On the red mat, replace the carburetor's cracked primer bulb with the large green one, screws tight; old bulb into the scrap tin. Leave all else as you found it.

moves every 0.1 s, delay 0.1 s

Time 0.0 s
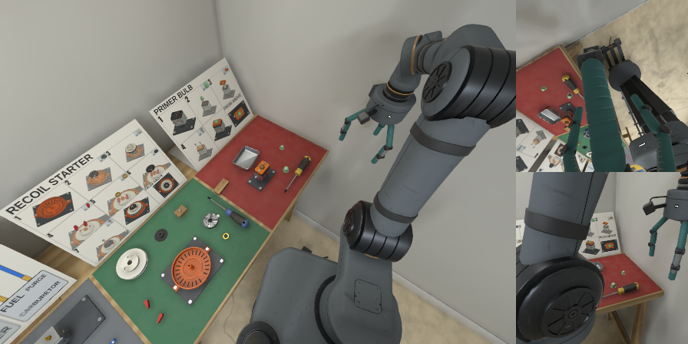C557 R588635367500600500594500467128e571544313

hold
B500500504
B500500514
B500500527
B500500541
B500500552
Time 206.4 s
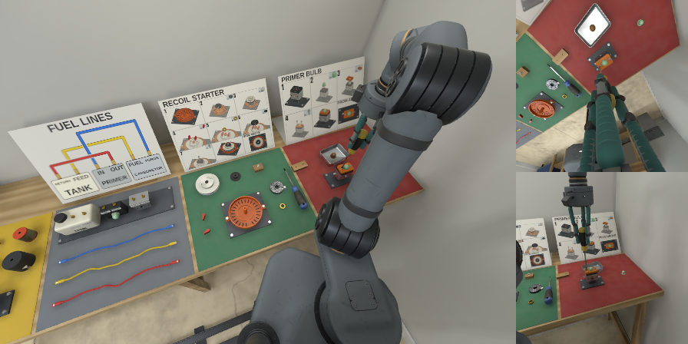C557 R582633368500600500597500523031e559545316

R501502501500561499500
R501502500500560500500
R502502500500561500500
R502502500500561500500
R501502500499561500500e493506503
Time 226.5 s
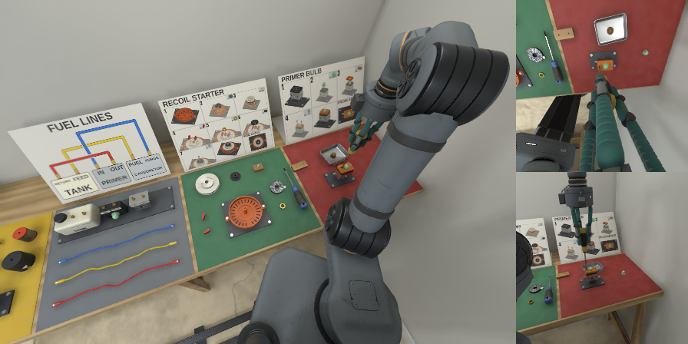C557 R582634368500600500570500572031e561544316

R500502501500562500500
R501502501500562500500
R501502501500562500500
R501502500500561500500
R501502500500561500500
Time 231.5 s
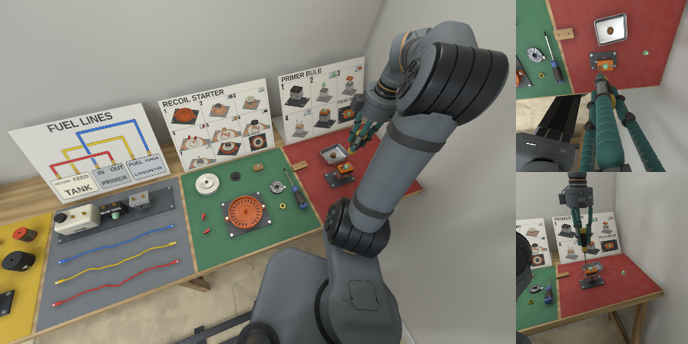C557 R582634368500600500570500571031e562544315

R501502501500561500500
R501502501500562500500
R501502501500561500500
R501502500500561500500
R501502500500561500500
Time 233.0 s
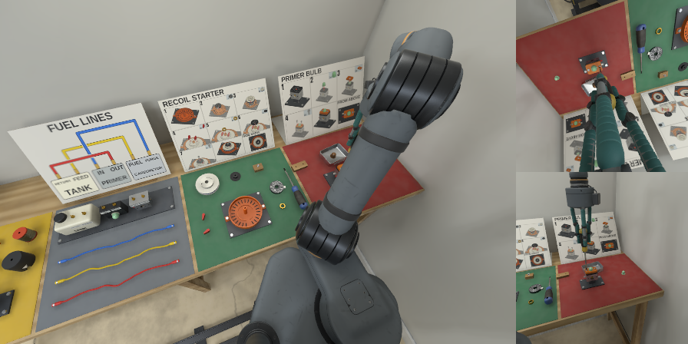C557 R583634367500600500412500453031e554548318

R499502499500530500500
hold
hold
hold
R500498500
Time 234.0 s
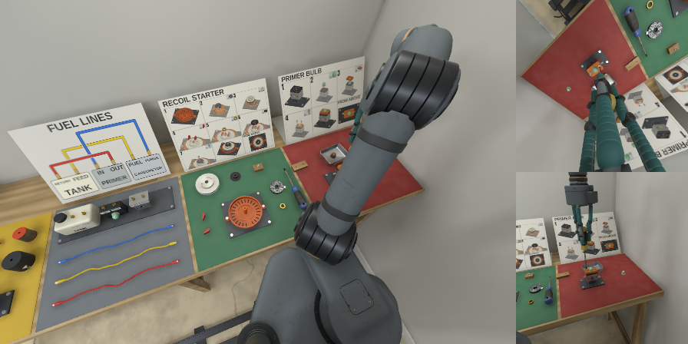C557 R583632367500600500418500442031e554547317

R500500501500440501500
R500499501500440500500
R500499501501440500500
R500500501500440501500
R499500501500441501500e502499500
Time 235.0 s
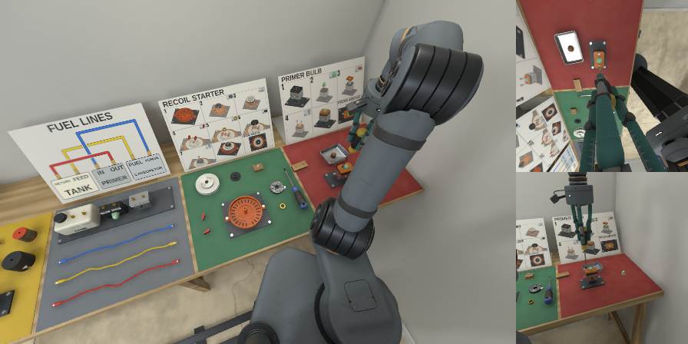C557 R582632368500600500596499471031e559545316

R499499499501441501500
R499499499501440500500
R499499499500440500500
R499500499499440500500
R500501499500441501500
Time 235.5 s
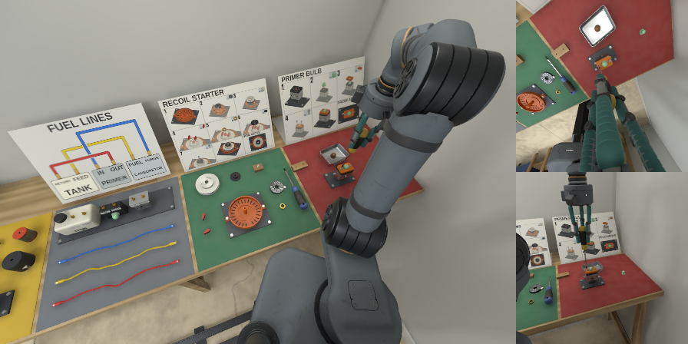C557 R581632368500600500567500574031e563544314

R500501499500442501500
R500504498500445501500e504500499
R500508499501456500500
R499507500501492500500
R499503500500528500500
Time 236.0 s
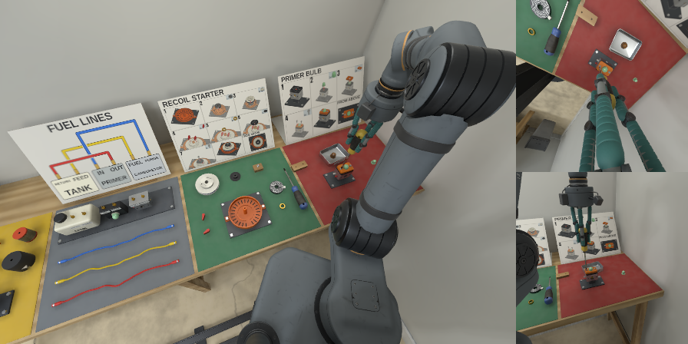C557 R582634367500600501483499599031e565543313

R500502501499550500500
R500502502499558500500
R500502501499561500500
R500502501500561500500
R501502501500562500500
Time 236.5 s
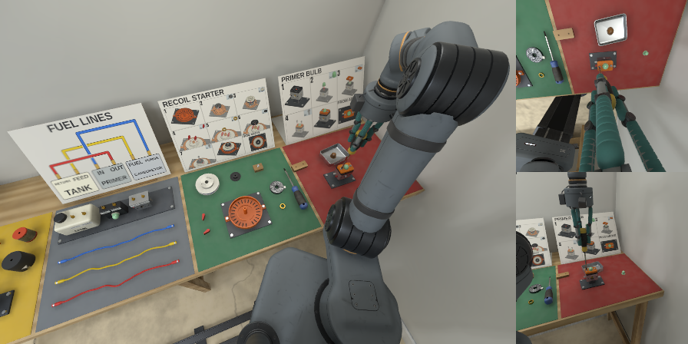C557 R582634368500600501570499571031e562544315

R501502501500562500500
R501502501500561500500
R501502500500561500500
R501502500500561500500
R501502500500561500500
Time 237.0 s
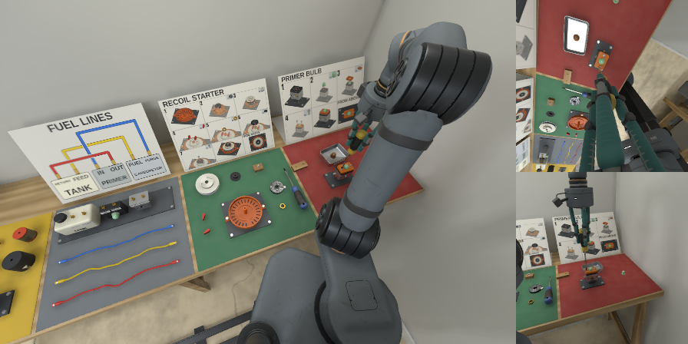C557 R582634368500600500595500468031e559545316

R501502500500562500500
R501502500500562500500
R501502499500561500500
R501502499500561500500e493505502
R500502499500562500500
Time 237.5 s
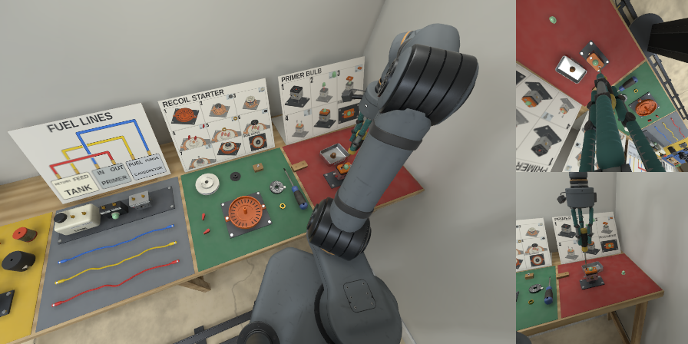C557 R583634368500600500502500400031e556547318

R499502499500562499500
R499502499500562499500
R500502500500561500500
R500502500499558500500
R500502500500551500500
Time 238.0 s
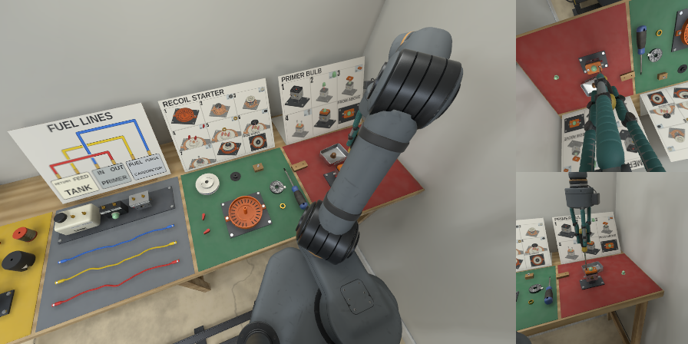C557 R582634367500600500418500442031e554548318

R500502499500533500500
hold
hold
hold
R500502500500499500500
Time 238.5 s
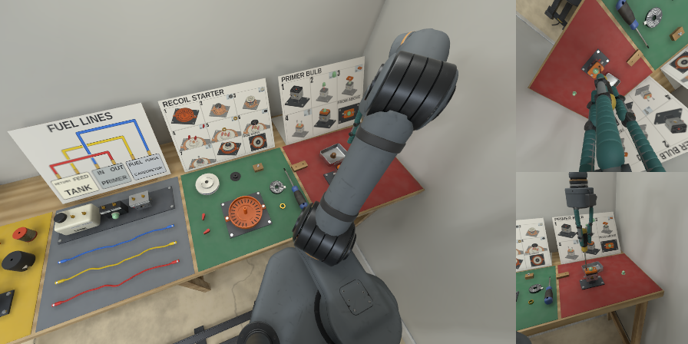C557 R582634367500600500403500474031e554549318

R500502500500495500500
R500502500500495500500
hold
hold
R500498500
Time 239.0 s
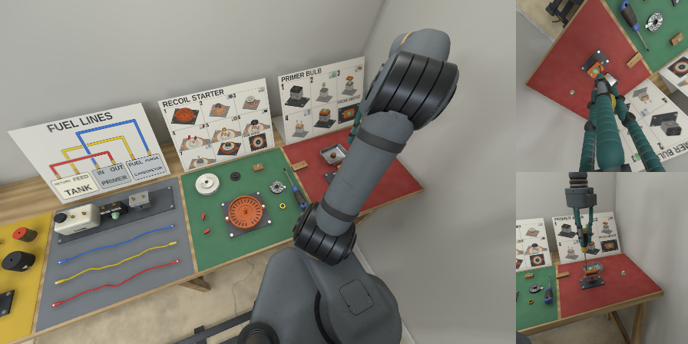C557 R582634367500600500405500468031e554548318

R500493500499498500500
R501489500500481500500
R502489501500463500500
R504492502500456501500
R509495504500454501500
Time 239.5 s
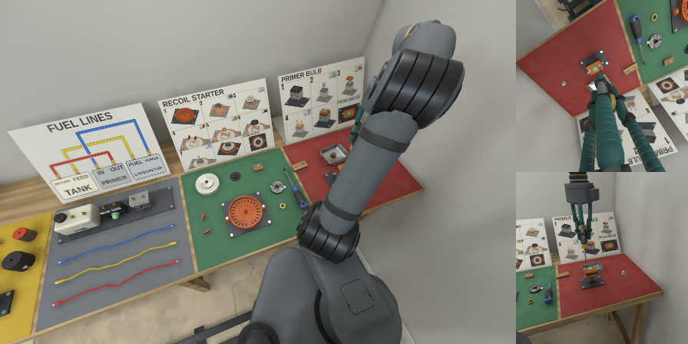C557 R583630368500600499428500430031e555547317

R514498505500454501500
R517499506500453500500
R517499507501453500500
R515500506501454500500
R510502504501453500500
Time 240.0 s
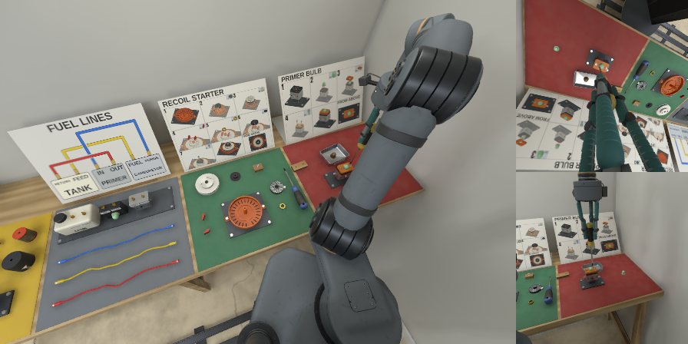C557 R591629371500600500507500400031e563548320

R505504503500453500500
R501505502500453500500
R499506501500454501500e502500501
R499505500500454501500e501500500
R499505500500457500500
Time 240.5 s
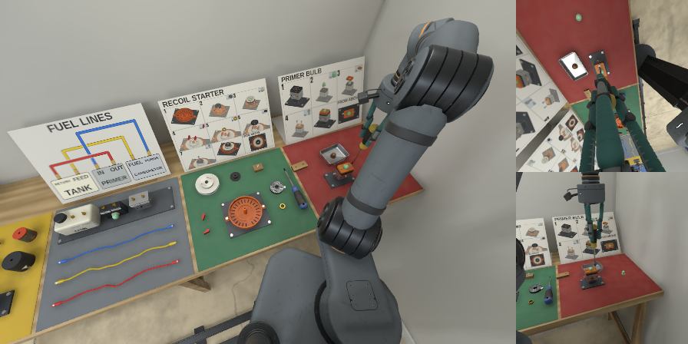C557 R592632372500600500586500448031e566548320

R500507500500473500500
R500508500500493500500
R500506500500515500500
R501503500500530500500
R501503500500538500500
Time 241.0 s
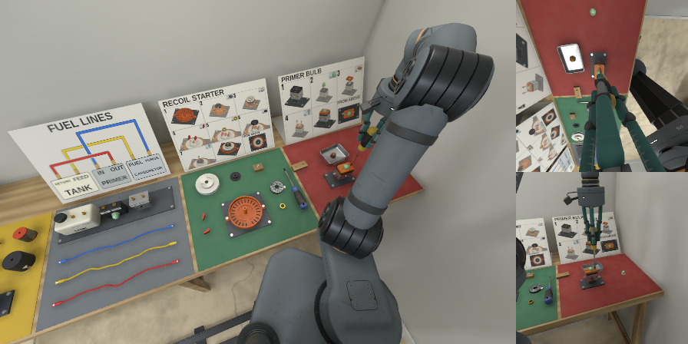C557 R593634372500600500582500443031e566548321

R501503500500540500500
R500503500500540500500
R500503500499537500500
R500503500499524499500
hold
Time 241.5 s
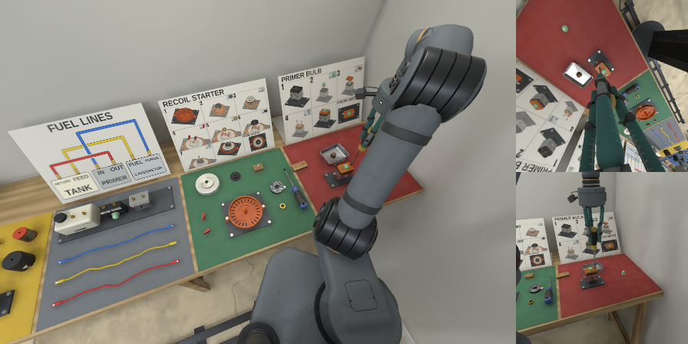C557 R592634371500600500533500406031e565549321

R500502499500502500500
hold
R501502500
R500502500500503500500
R500502500500515500500
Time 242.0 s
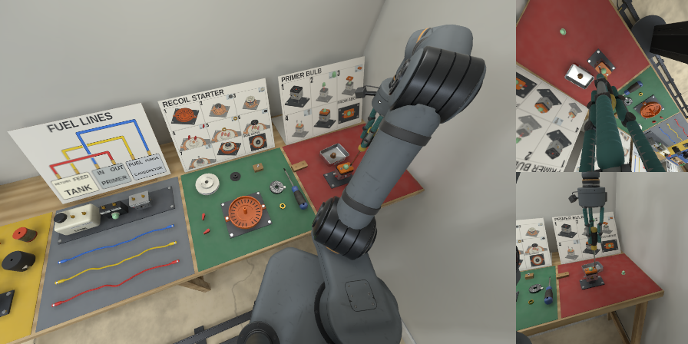C557 R592634371500600500528500404031e565549321

R500502500500528500500
R500502500499534500500
R500502499499537500500
R500502499500538500500
R500502499500536500500
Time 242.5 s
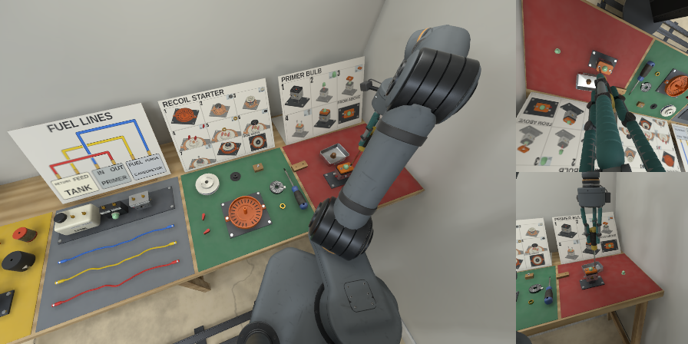C557 R593634371500600500474500403032e564550322

R500502499499523500500
R500502500499510500500
hold
hold
R500502499500516500500
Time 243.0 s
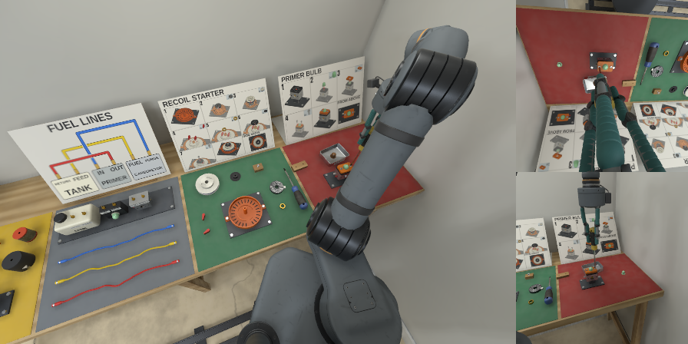C557 R593634371500600500457500410031e563550322

R500502499500531500500
R500502499499536500500
R500502500499537500500
R499502500499538500500
R499502499500536500500
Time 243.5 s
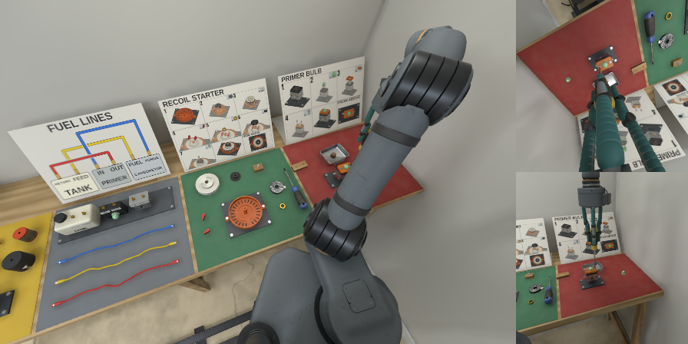C557 R592634371500600500414499449031e562551322

R499502499500523500500
hold
R500501500499504500500
hold
hold
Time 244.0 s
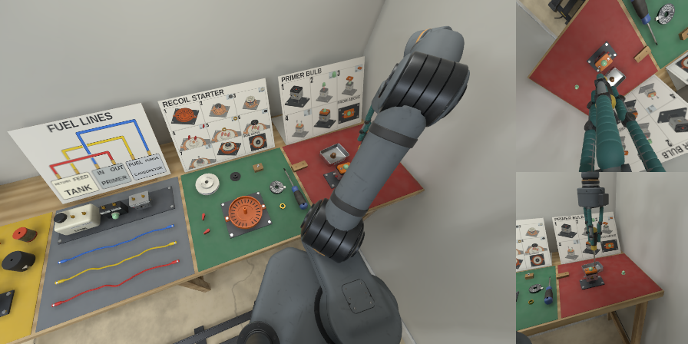C557 R592634371500600500406500467031e562551322

R500502500500517500500
R500502500500533500500
R499502500500539500500
R499502500500538500500
R499502500500525500500
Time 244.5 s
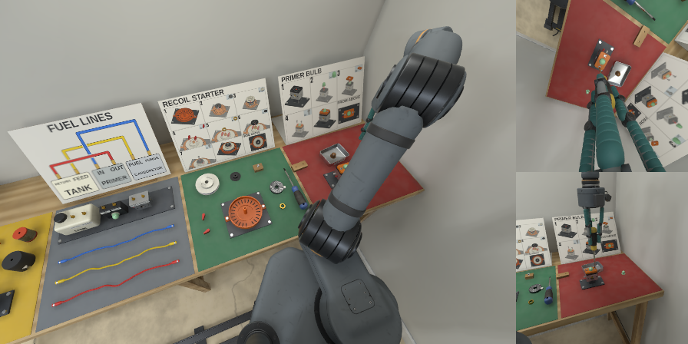C557 R592635371500600500401500514031e561552322

R500501500499510500500
R500501500499499500500
R500501500500494500500
R500501499500494500500
hold
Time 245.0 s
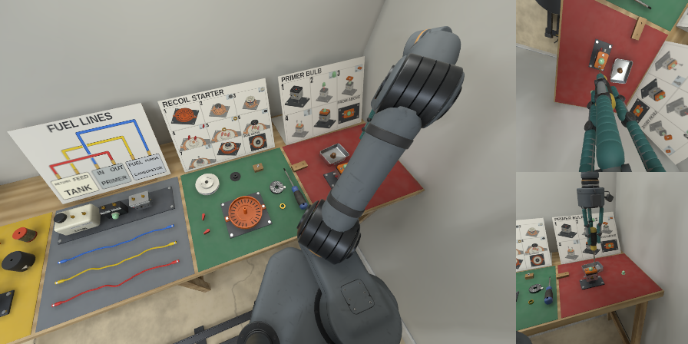C557 R592635371500600500401500515031e561552322

hold
R500497500
R500492500
R500486500
R500485500500499500500
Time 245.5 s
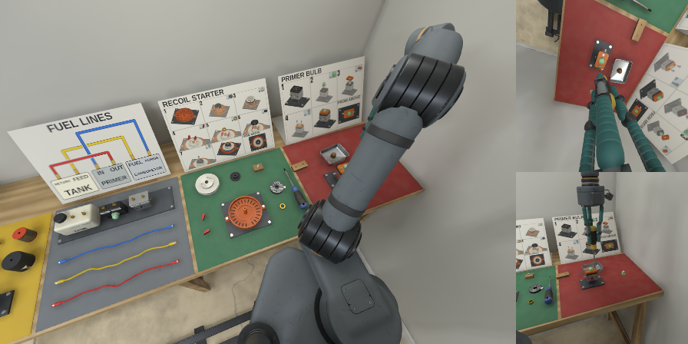C557 R592631370500600500401500515031e561551321

R501490498500495500500
R501496496500490501500
R501500493500481501500
R502502490500473501500
R503504487500464501500
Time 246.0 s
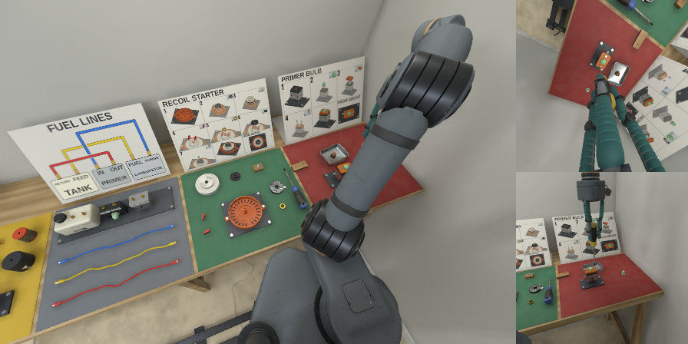C557 R592629368499600500401499487031e561549319

R504505485500458501500e499497492
R503505484500456501500
R502505484501455501500
R503505484501454501500
R504505483500454502500
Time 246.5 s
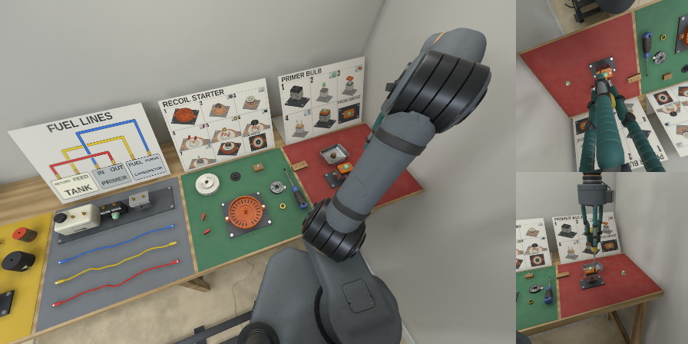C557 R594632359498600500441499419031e561546314

R503505483500454502500
R503506484501454502500
R503505484502454502500
R503505484502455502500
R504505484501456501500
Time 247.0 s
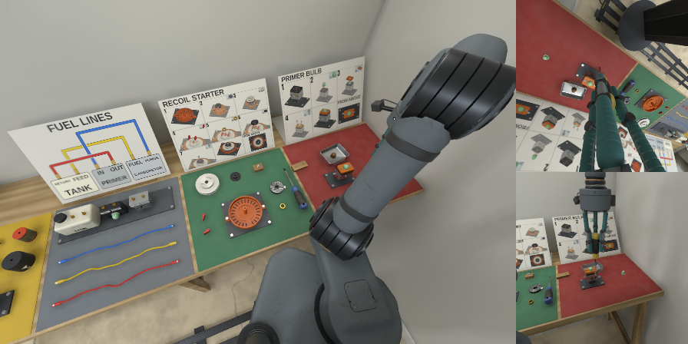C557 R596635350496600499523500403031e563544309

R503505485501458501500
R502507487501464501500
R502510490501472502500
R502518493501481501500
R501527496500488500500
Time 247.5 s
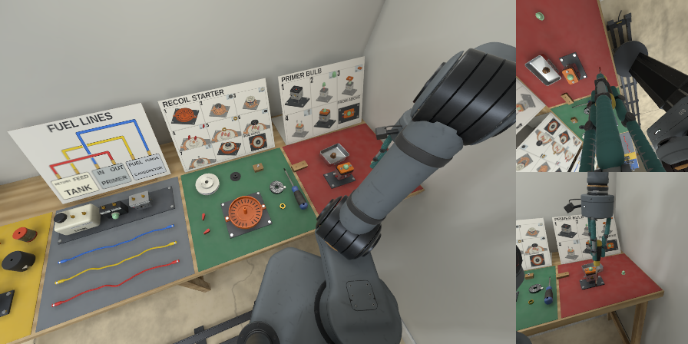C557 R597641344495600499574503433031e565543307

R500531498500494500500
R499530500
R500523500
R500514500
R500506500
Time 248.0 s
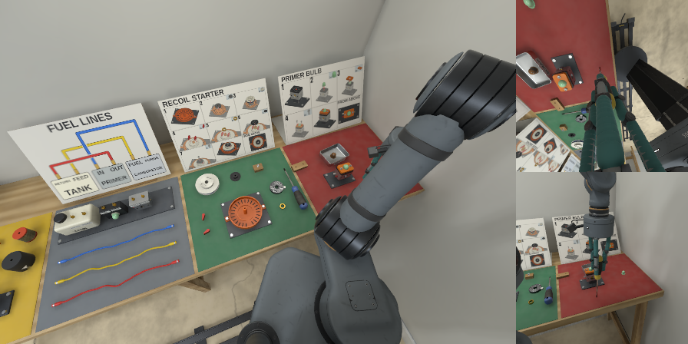C557 R597655344495600498577503437031e569546311

R499502499500500500510
R500500500500500500504
R500500500
hold
R499500499500500499500
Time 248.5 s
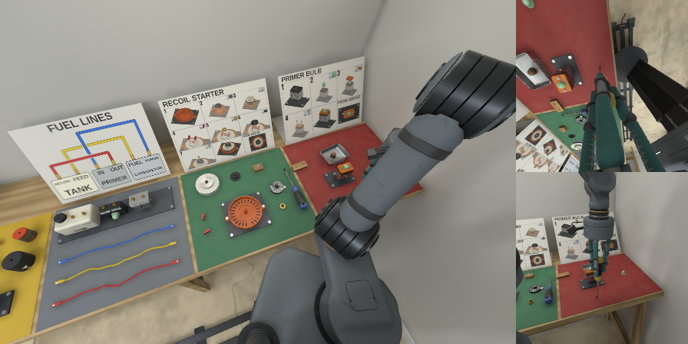C557 R597655344495600498577503437035e569546312

R491497497502500494500
R484494494504500490500
R486489495503500491500
R495486498501500495500
R502487500501500496500
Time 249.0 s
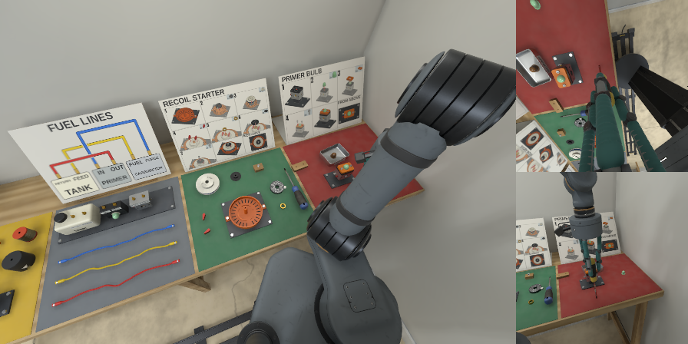C557 R593651342507600503577496437035e558542305

R502491501502500495500
R499495500
hold
hold
hold
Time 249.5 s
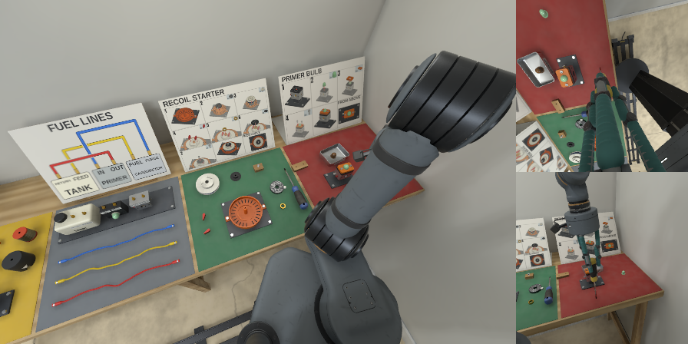C557 R593649342511599505577494436035e554541302

hold
hold
R511501504500500499500
R523501508500500498503
R527502509
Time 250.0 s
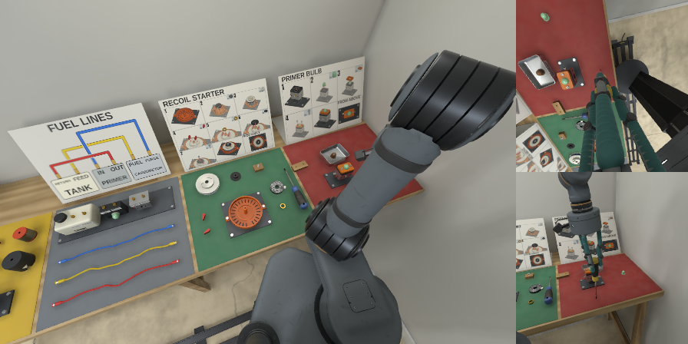C557 R598649344513599505577493436035e557542304

R525503509500500500507
R525505510499500503500
R529507511498500506500
R534512513498500508500
R537517514498500508500
